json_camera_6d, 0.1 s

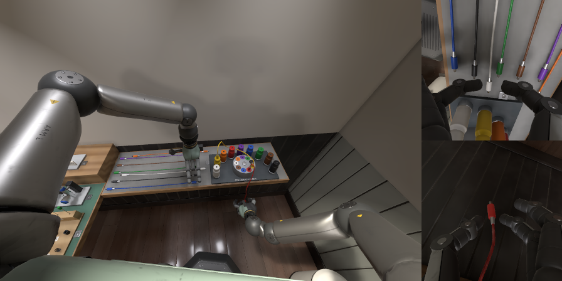R 202 362 856, 6 -3 100, -89 46 7, 23, tips 0 -21 145, 23 41 147, 0 20 147, -23 41 147. L -88 118 724, 0 69 72, -15 -72 68, 25, tips 0 22 129, 23 -103 129, 0 -20 131, -23 -102 129. Base. Camera 1513, 0 -69 -72
{"right": {"position": [0.202, 0.362, 0.856], "rotation": [0.459, 0.888, 0.001, -0.886, 0.458, 0.067], "gripper": 0.023, "thumb": [0.000, -0.021, 0.145], "index": [0.023, 0.041, 0.147], "middle": [0.000, 0.020, 0.147], "ring": [-0.023, 0.041, 0.147]}, "left": {"position": [-0.088, 0.118, 0.724], "rotation": [-0.989, 0.104, -0.102, -0.146, -0.715, 0.683], "gripper": 0.025, "thumb": [0.000, 0.022, 0.129], "index": [0.023, -0.103, 0.129], "middle": [0.000, -0.020, 0.131], "ring": [-0.023, -0.102, 0.129]}, "base": [0.000, 0.000, 0.000]}

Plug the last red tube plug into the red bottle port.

{"right": {"position": [0.201, 0.363, 0.854], "rotation": [0.462, 0.887, -0.004, -0.885, 0.461, 0.068], "gripper": 0.023, "thumb": [0.000, -0.021, 0.145], "index": [0.023, 0.041, 0.147], "middle": [0.000, 0.020, 0.147], "ring": [-0.023, 0.041, 0.147]}, "left": {"position": [-0.088, 0.117, 0.724], "rotation": [-0.989, 0.104, -0.102, -0.146, -0.715, 0.683], "gripper": 0.025, "thumb": [0.000, 0.023, 0.129], "index": [0.023, -0.103, 0.129], "middle": [0.000, -0.020, 0.131], "ring": [-0.023, -0.102, 0.130]}, "base": [0.000, 0.000, 0.000]}
